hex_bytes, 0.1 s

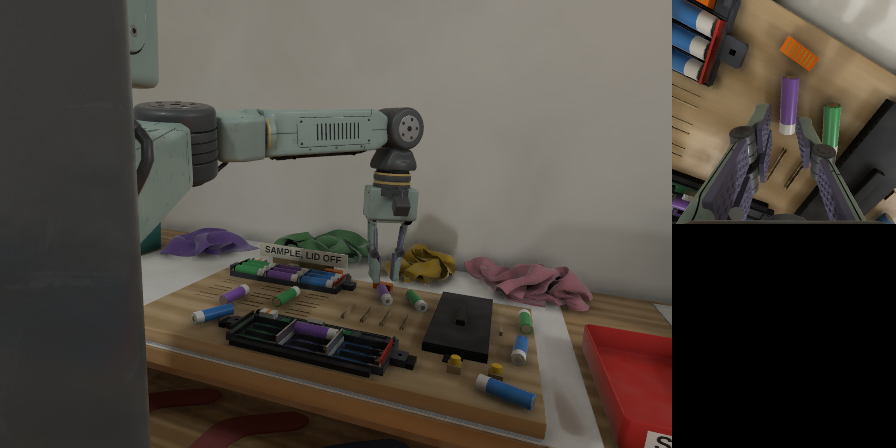R 98 237 773, -1 100 -1, 99 1 12, 23. Base. Camera 316, 1 20 98, 100 -5 0

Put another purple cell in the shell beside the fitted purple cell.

80F81181A802800826CE1800800800
